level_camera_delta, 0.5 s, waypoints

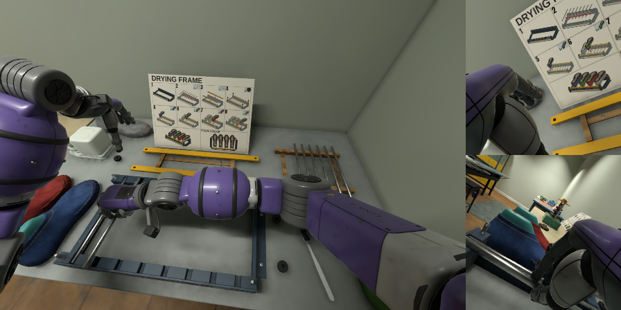R -324 461 188, -47 88 0, -88 -46 12, 5, tips 15 36 125, 24 56 125, 6 56 125, -10 42 56. L -310 322 368, 0 100 0, 13 0 -99, 96, tips 15 12 123, 21 -106 124, 4 -106 125, -12 -107 122. Base. Head -7 49. Camera 552, 0 75 66, 100 0 0

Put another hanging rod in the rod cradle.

R500502500500500500495t501514495i499494498m500494497r500501499 L500500500 B500500500
